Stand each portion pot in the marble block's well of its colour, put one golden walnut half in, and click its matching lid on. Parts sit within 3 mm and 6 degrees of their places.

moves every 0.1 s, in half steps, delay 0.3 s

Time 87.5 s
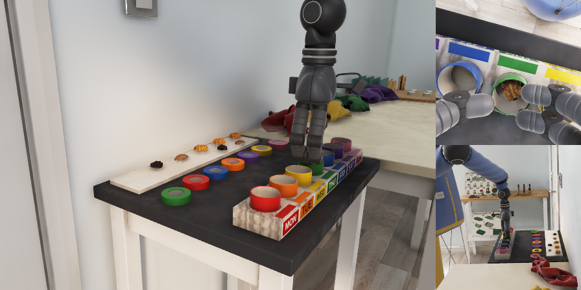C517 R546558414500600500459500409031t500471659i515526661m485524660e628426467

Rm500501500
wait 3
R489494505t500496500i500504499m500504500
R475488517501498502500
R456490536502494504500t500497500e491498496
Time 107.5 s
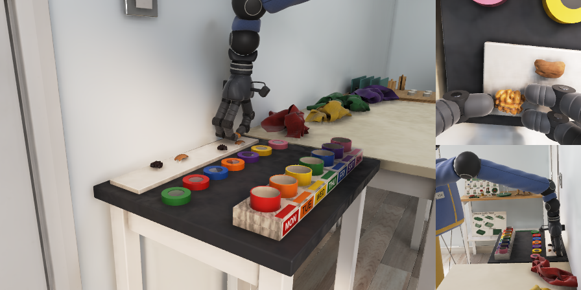C517 R512569492493600505444500417023t500477659i515522660m485522661e618443469

hold
Rt500504499i500498500m500496500
Ri500496500
Rt500502500i500497500m500498500
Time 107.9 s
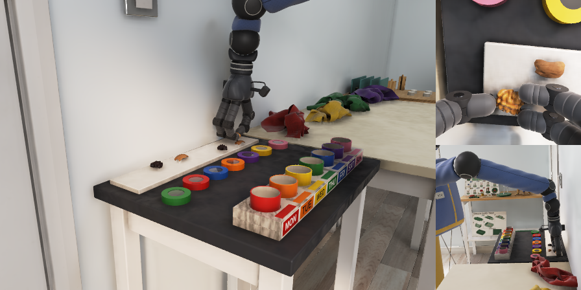C517 R512569492493600505444500417023t500475658i515521659m485521660e618443469

Rt500502499m500497499
R502486495t500503499
R505464493
R522444482t500503499i500497499m500497499
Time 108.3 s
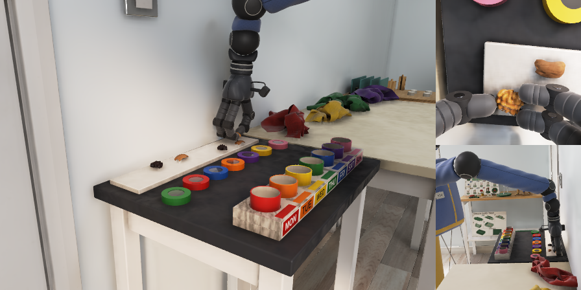C517 R512569492493600505444500417021t500476658i515520660m485520660e618443469

R545436466499500498500t500504499e544456502
R568448452i500496499m500496499e557460507
R579468444498500496500t500505498i500496498e569474512
R585486441i500495498m500495498e572484513
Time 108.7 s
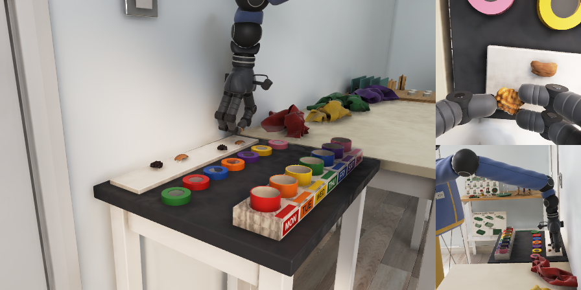C517 R516561489493600505444500417020t500476658i515519660m485519660e625436469

R586496440496500497500t500505498
R585498439
R587498438498500496500
R587498438497500495500e564494506
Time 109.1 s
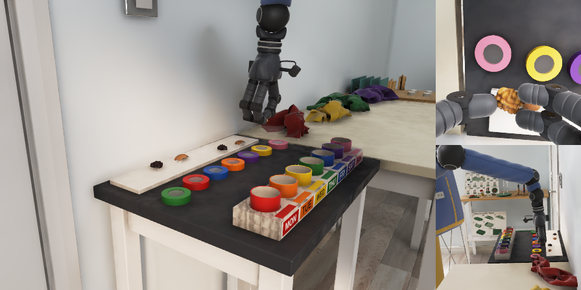C517 R534555477494600505444500417019t500477659i515519660m485519660e643430472

R585498439e563494504
R584498440496500497500e567500504
R584500440496500497500e564500501
R572502448
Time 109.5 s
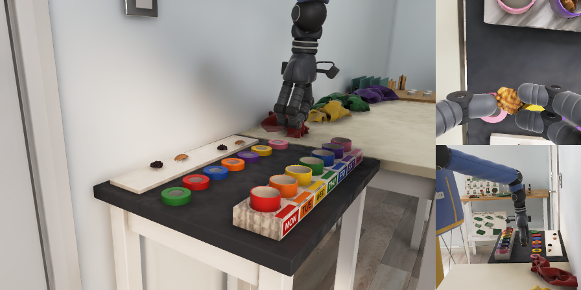C517 R553555465495600504444501417019t500477659i515519660m485519660e658428473

R551504463498500496500t500503499i500497498m500497499
R529506478
R512504489
hold
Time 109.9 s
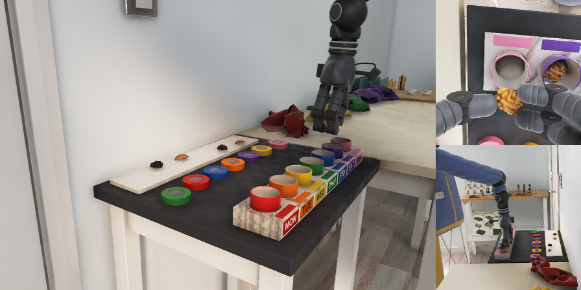C517 R570555453496600503444500417019t500477659i515519660m485518660e670428474

hold
hold
R500504500
R502510504t500502499m500498499
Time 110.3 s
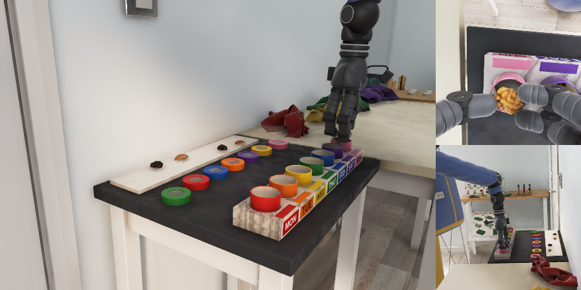C517 R573556451497600502444500417019t500476659i515519660m485518660e671429474

Rt500501500i500499500m500499500
Rt500499500i500501500m500501500
R498498496t500498500i500502500m500502500
Rt500496500i500504500m500504500
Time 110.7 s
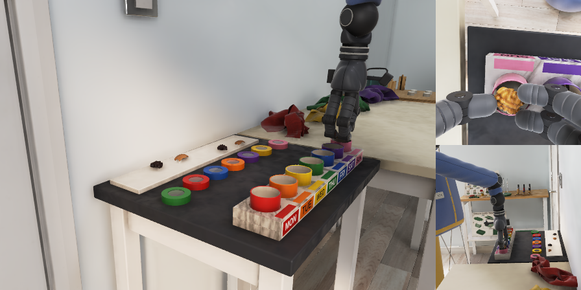C517 R573558452497600502444500417020t500476659i515519660m485518660e671430474

Rt500495500i500505500m500505500
Rt500494500i500509500m500509500
hold
Rt500498500
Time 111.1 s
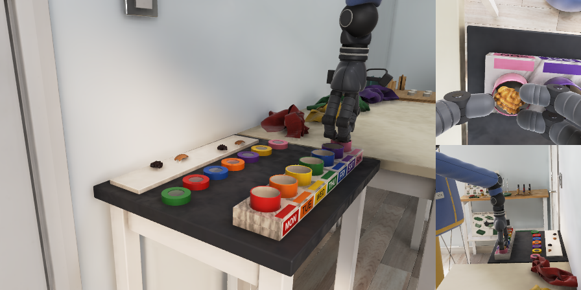C517 R573558452497600502444500417027t500472659i515522660m485522660e671430474

R499496498
hold
hold
hold
hold
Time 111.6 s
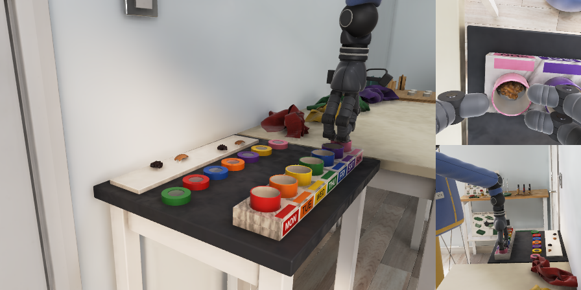C517 R573558452497600502444500417038t500469659i515529660m485529661e671430474

R494476496
R486458494
R473462491
R466478490e469488496
R477490494e479494497
R491496496e496502500
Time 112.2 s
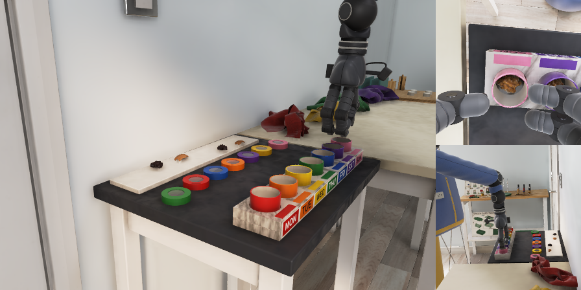C517 R571552452497600502444500417038t500469659i515529660m485529660e669427473

Re505504502
hold
hold
hold
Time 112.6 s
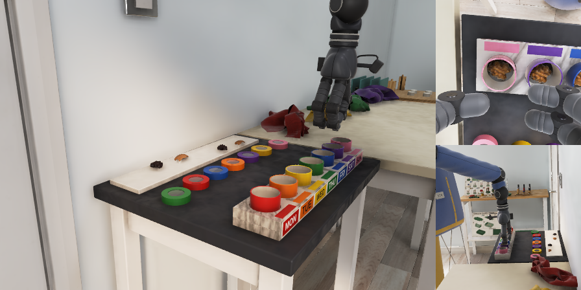C517 R567551451498600502444500417038t500469659i515529660m485529660e666425473

Rt500498502i500503502m500503502
Rt500489511i500515512m500515512
Rt500467519i500537519m500537519
Rt500448515i500546516m500546515
Rt500459507i500539506m500539506
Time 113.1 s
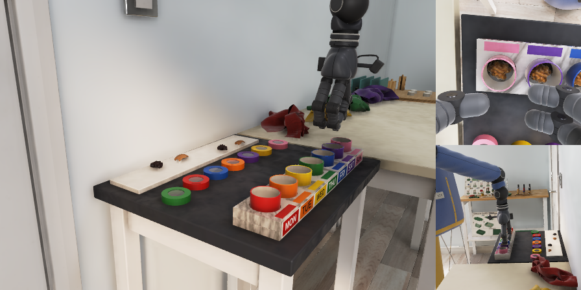C517 R567551451497600502444500417041t500467661i515531662m485531662e666425473

Ri500521500
Rt500488497i500513498m500513498
Rt500493498
hold
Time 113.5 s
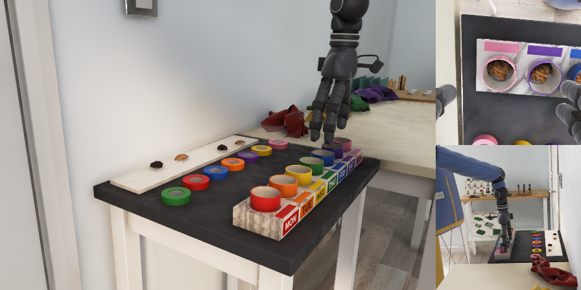C517 R567551451497600502444500417142t500417679i515581680m485581680e666425473

hold
R488494495500496500500t500509500i500491500m500492500
R476490492500492500500t500512500i500488500m500488500
R463490490499484498500t500511500i500489500m500489500
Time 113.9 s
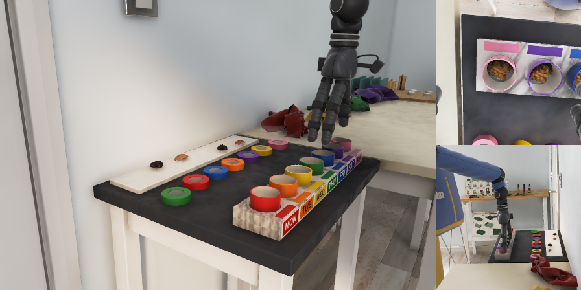C517 R567551451497600502444500417152t500408677i515590678m485589678e666425473

R452494489499478498500t500509499i500489499m500490499
R447498489500476500500t500507500i500489500m500490500
R449498488500474500500t500506500i500489500m500489500e450494494
R449498488500474500500t500506500i500488500m500489500
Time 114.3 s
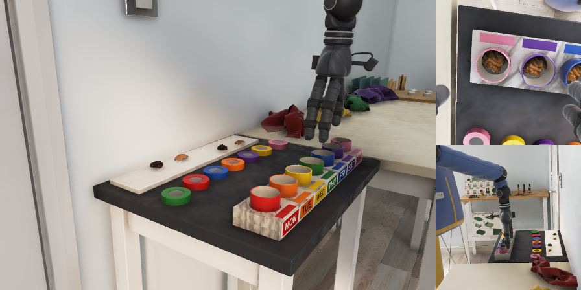C517 R561550449498600501452500412134t500421677i515578678m485577679e658424472

R446496487502476499500t500507500i500488500m500489500
R446498487502476499500t500508500i500488500m500489500
R446498487500474500500t500508500i500488500m500489500
R448498486501474502500t500508500i500488500m500489500
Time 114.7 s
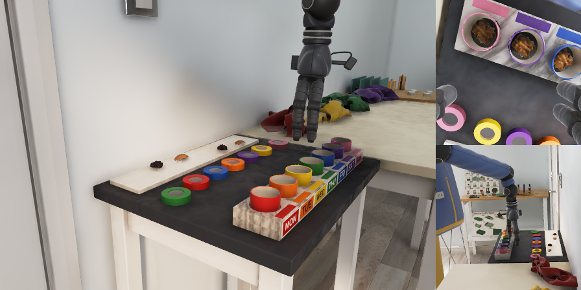C517 R549550447498600501470500405111t500429677i515563678m485563678e646423470

R448496486501476502500t500509500i500488500m500488500e453496486
R446496487500476500500t500509500i500489500m500488500
R447496489500476500500t500510500i500495500m500495500
R449500488500474500500t500509500i500496500m500495500
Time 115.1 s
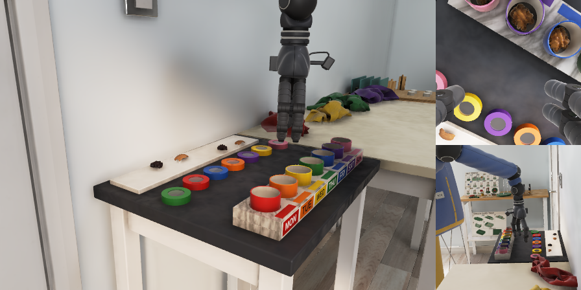C517 R536550444499600501491500400085t500440677i515547678m485548678e634422467

R449502488500474500500t500511500m500496500
R446504487500476500500t500500499i500499500m500498500
R448508486502476499500t500503499i500496499m500495499e447502480
R451514487503474501500t500504500i500499500m500499500e447504480
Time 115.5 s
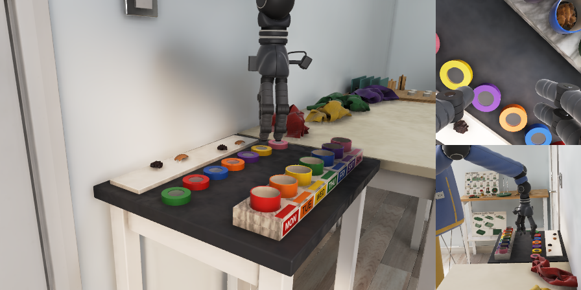C517 R526550443499600500508500400068t500451677i515541678m485542678e623422463

R454520490501476502500t500505500e452512484
R462530492500476500500t500505500m500501500e456522489
R471536492500476500500t500501500i500498500m500499500e460528491
R483534493500482500500t500504499i500496499m500496499e473524496
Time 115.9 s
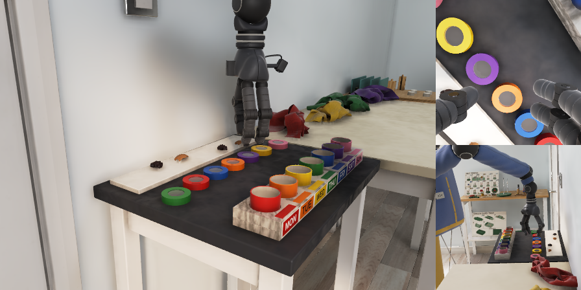C517 R514553440500600500528500404060t500456676i515539678m485538678e611422458

R494526496501490502500t500501500i500501500m500501500
R498512496501496502500i500502500m500501500
hold
Ri500501500m500501500
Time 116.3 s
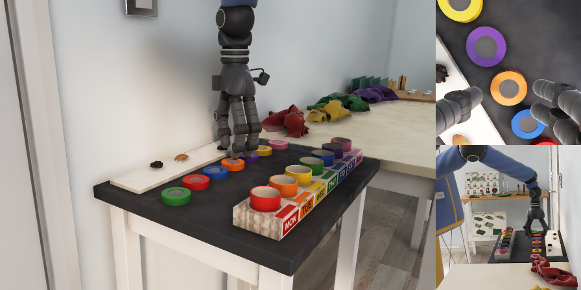C517 R509561439501600500542499409055t500459676i515537678m485537678e605427457

R499498498
R499500498
R499510498
R499518498t500504500i500496500m500496500
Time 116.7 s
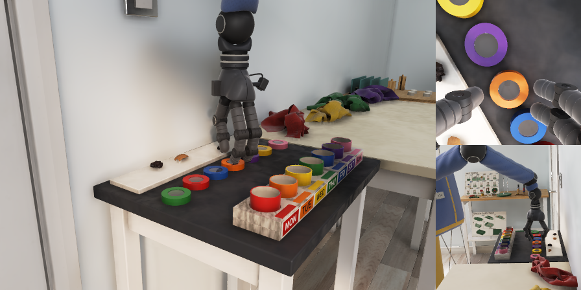C517 R509562439500600500543500410057t500459676i515539678m485539678e605427457

R500518500t500510500i500495500m500495500
R500514500t500505500
Rt500505500i500495500m500495500
Rt500499500i500495500m500495500
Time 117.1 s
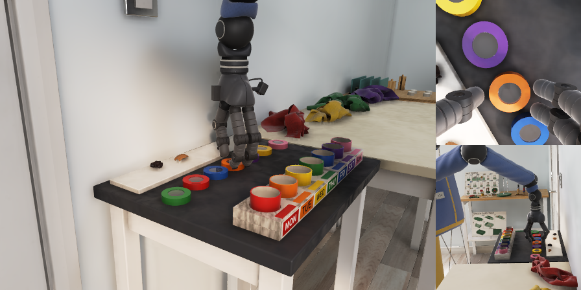C517 R509565439500600500543500410051t500463676i515536678m485536678e604429458

Rt500501500i500499500m500499500
Rt500506498i500498499m500498499
R501496497t500511498i500495499m500495499
R502478495500498500500t500512497i500493498m500493498
R503454487500496500500i500492498m500492498
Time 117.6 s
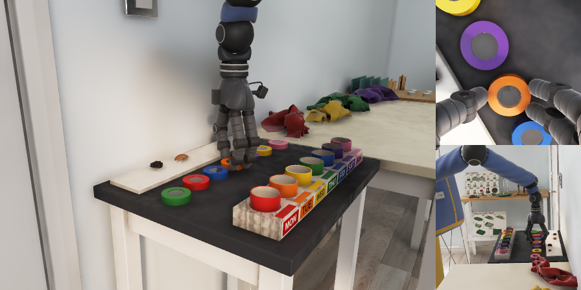C517 R509566440500600500543500410045t500465677i515533678m485533678e604430458

R509438469500494500500i500491498m500491498
R517434444500494500500e511454486
R524448427502492499500
R528468414499492498500
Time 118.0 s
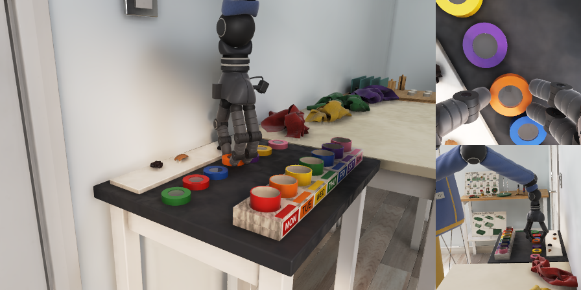C517 R510560438500600500545500411042t500468676i515533678m485533678e607425457

R530486409499492498500
R532496408499492498500e491492491
R532498403499492498500e485492488
R530498404499492498500e480496488
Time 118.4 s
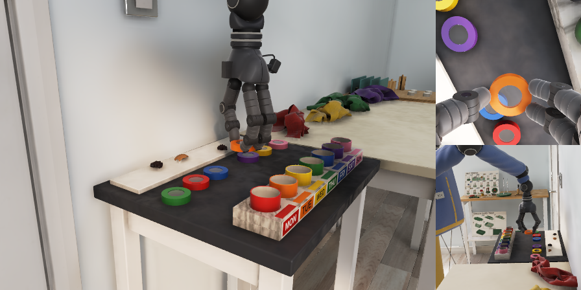C517 R515550421499600500550501413042t500468676i515533678m485532678e608418454

R530498409499492498500e481498489
R528498414497494499500e481500489
R523498430498494501500
R516500452
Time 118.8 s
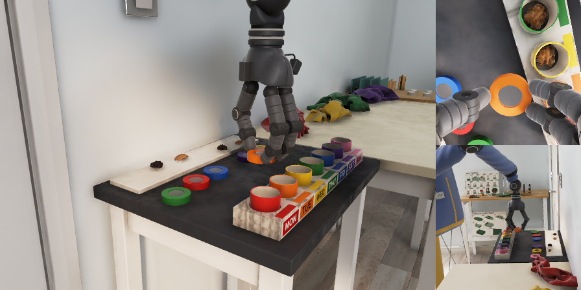C517 R523550401500600501555501417042t500468676i515533678m485532678e604415451

R507500474499498498500
R501498493
hold
hold
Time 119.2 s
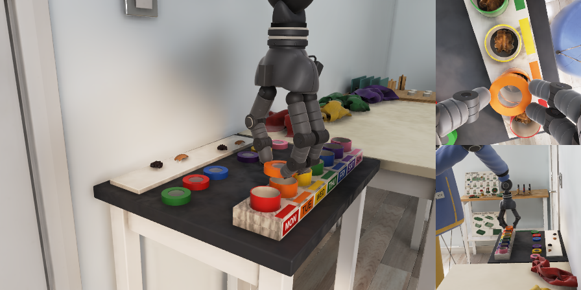C517 R527550387499600501558501419042t500468676i515533678m485532678e600415449

hold
R502502499
R504506500
R505508502
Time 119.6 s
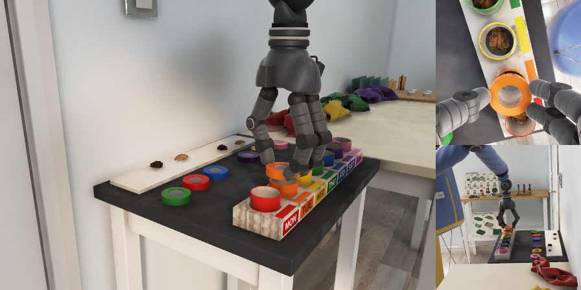C517 R527550387500600500558500419042t500468676i515533678m485532678e601415449

R503508501
R502508499
R499508498
R498508496
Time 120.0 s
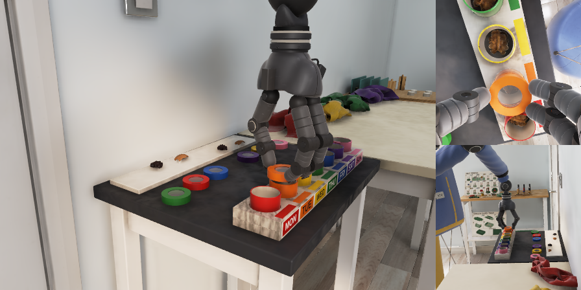C517 R528552388500600500558500419042t500468676i515533678m485532678e601416450

R498506496
R499504498t500507498i500495499m500495499
Rt500498501i500501500m500501500
Rt500493502i500504501m500504501
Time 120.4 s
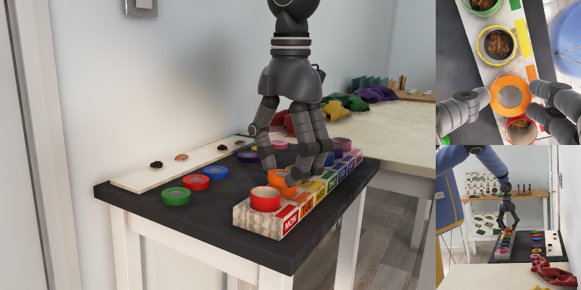C517 R528554388500600500558500419035t500472675i515530677m485529677e600417450

R499498498t500491502i500505501m500505501
Rt500491502i500506501m500505501
Ri500503500m500503500
Rt500497500
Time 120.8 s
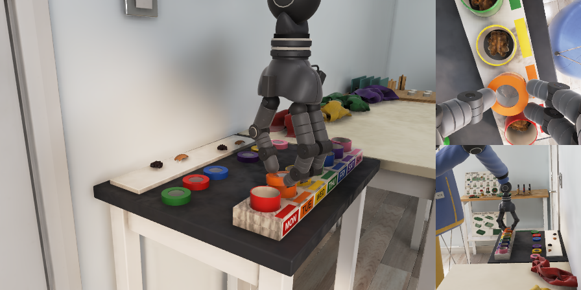C517 R528554388500600500558500419036t500472675i515531677m485531677e600418450

Rm500501500
Rt500498500i500501500m500501500
Rt500491500i500508500m500508500
hold
Rm500507500
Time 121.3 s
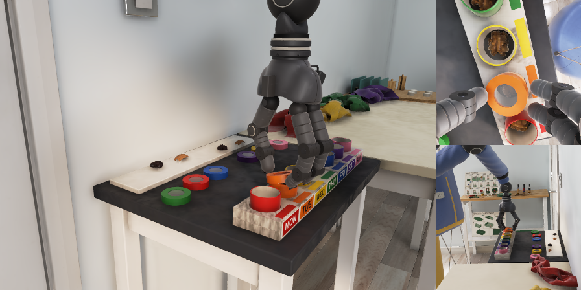C517 R528554388500600500558500419048t500464676i515535678m485535678e600418450

hold
hold
hold
R503504496
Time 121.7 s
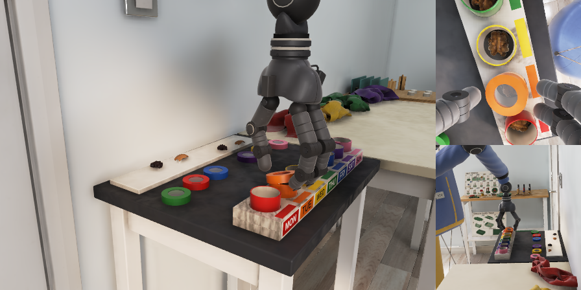C517 R528554388500600500558500419064t500456676i515542678m485543678e600418450

R507512496
R509514495
R505508493
R504502491
R504498489
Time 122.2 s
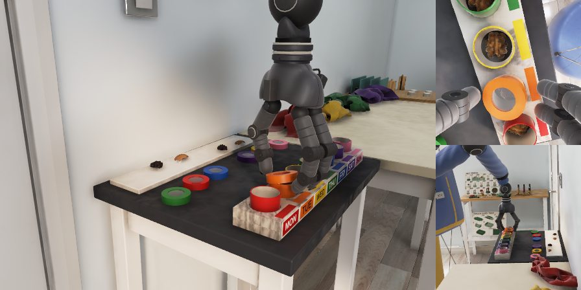C517 R529556388500600500558500419065t500455676i515543678m485543678e600419451

R504496491
hold
R498494501
R493492508
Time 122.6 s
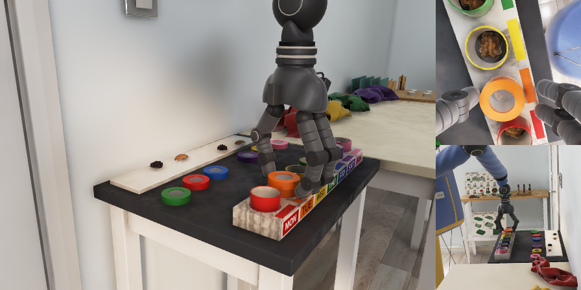C517 R530557386500600500558500419065t500455676i515543678m485543678e600419451

R489486510t500501500i500499500m500499500
R487478505t500505500i500497500m500496500
R490480498t500501500i500499500m500499500
R496490497t500505500i500496500m500496500
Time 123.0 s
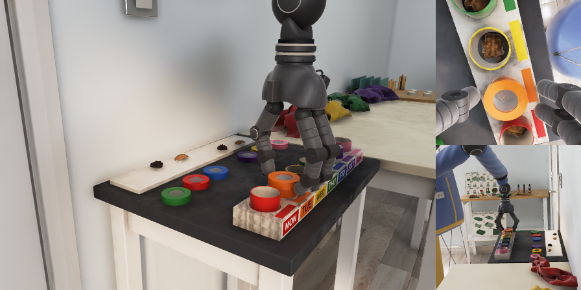C517 R529555388500600500558500419065t500455676i515543678m485543678e601419451

Rt500500501i500499500m500499500
hold
hold
Rt500502499m500499500
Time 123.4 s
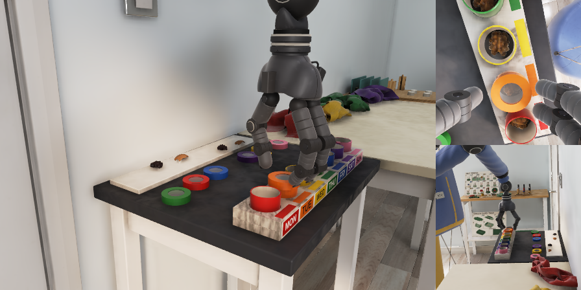C517 R528553388500600500558500419058t500459677i515540678m485540678e601417450

Rt500506499i500497500m500497500
Rt500502499i500499500m500499500
Rt500505500i500496500m500496500
Rt500501500i500498500m500498500
Rt500503500i500498500m500497500
R498494496i500498500m500497500
R498490496t500510500i500489500m500489500
R501490497t500511500i500489500m500488500
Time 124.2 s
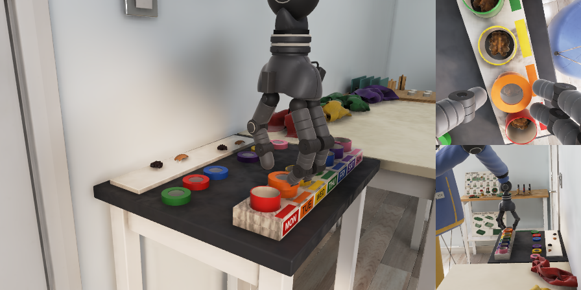C517 R528553388500600500558500419050t500464676i515537678m485537678e601417450

R501494497t500511500i500489500m500488500
Rt500510500i500489500m500489500
Rt500501500i500498500m500499500
Rt500505499i500496499m500496499
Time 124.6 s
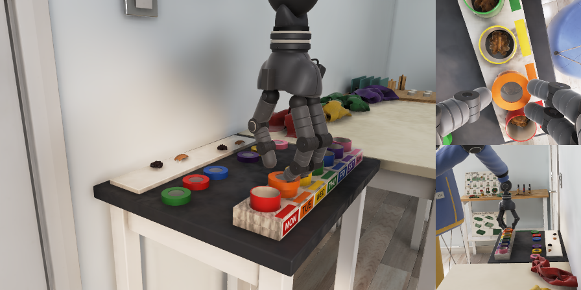C517 R528551388500600500558500419031t500473676i515527678m485526678e601416450

Rt500500501i500499500m500499500
Rt500504499i500497499m500496499
Rt500501501i500498501m500498501
Rt500502500i500499500m500499500
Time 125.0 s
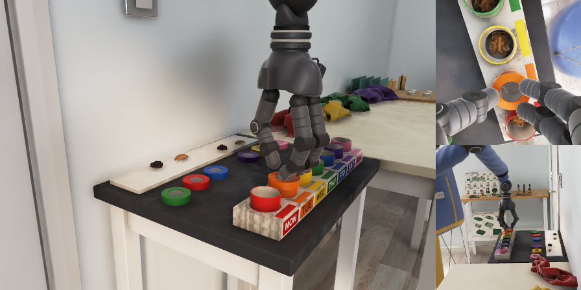C517 R528551388500600500558500419018t500480676i515521677m485519678e601416450

Rt500505498i500497499m500497499
Rt500501500i500499500m500499500
Rt500503499i500497499m500497499
R499500498t500498502i500499501m500501501
R499504498t500501500m500499500
R501508497t500498501m500501501
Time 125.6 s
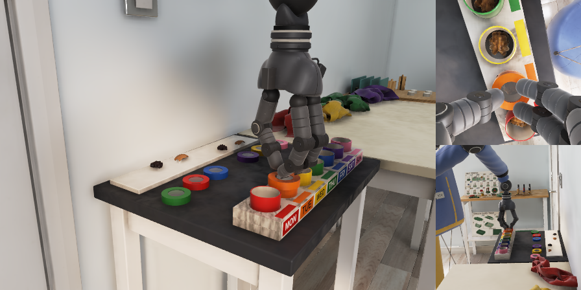C517 R528551388500600500558500419011t500483676i515518677m485516677e601416450

R501510497
R498514496e494508501
R498520496
R499522498t500498501m500502501
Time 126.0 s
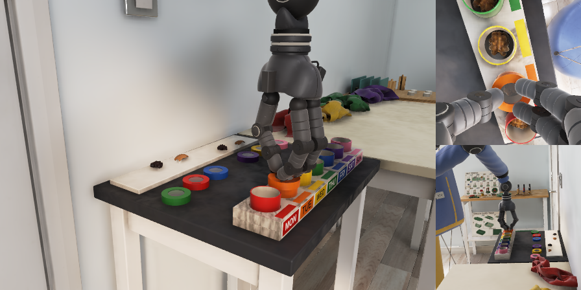C517 R528552388500600500558500419011t500483676i515517678m485516678e601417450

Ri500501501
hold
Rm500503501
hold
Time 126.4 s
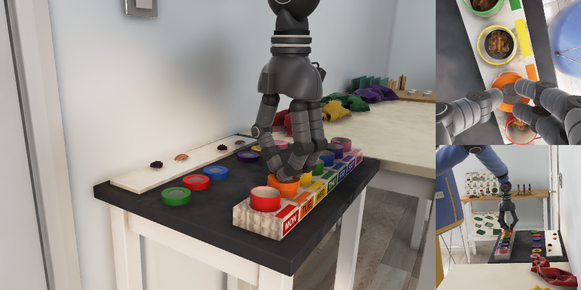C517 R528553388500600500558500419011t500483676i515517677m485516677e600417450

R499512498i500501502m500503502
R501498497i500502501m500503501
R501486497t500496501i500503501m500505501
R500478496t500489501i500511501m500511501
R492474502t500482500i500518500m500517500
R479480511t500482500i500518500m500518500
R456488524500502500500
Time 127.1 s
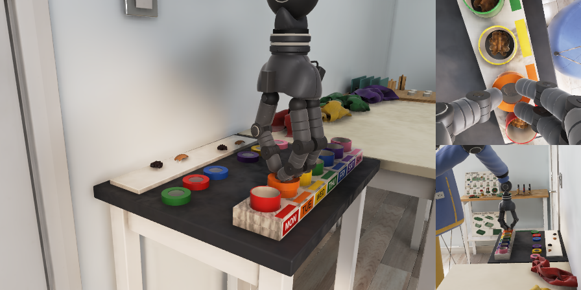C517 R528551388500600500558500419017t500480677i515519678m485520678e601416450

R434496538500504500500e479504490
R422500546500506500500e472506485
R420498550
R418502551503504501500
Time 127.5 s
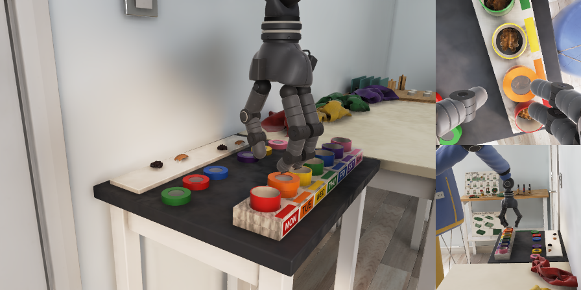C517 R521548393500600500557500418054t500461677i515538679m485538679e599415448

R418510551503506501500
R424526545501506502500
R435546540
R455554527502504504500e462542492
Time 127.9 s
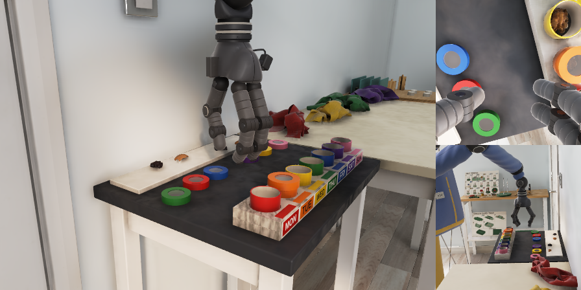C517 R503549404501600500554499416056t500460677i515539679m485539679e591419444

R477548512
R492532502
hold
hold
